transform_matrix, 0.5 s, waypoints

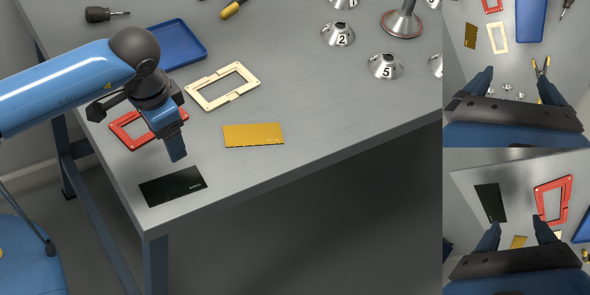R 462 -129 67, 22 5 -97, -21 98 0, 68. L 654 108 271, 0 0 -100, 0 100 0, 94. Camera 258 -847 962, 25 58 -78, 94 -33 6
right matrix: -0.952 -0.212 0.221 0.462 -0.207 0.977 0.048 -0.129 -0.226 0.000 -0.974 0.067; gripper: 0.068
left matrix: -1.000 0.002 0.000 0.654 0.002 1.000 0.000 0.108 0.000 0.000 -1.000 0.271; gripper: 0.094

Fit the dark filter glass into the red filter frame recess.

right matrix: -0.965 -0.130 0.229 0.461 -0.127 0.992 0.029 -0.180 -0.230 -0.001 -0.973 0.041
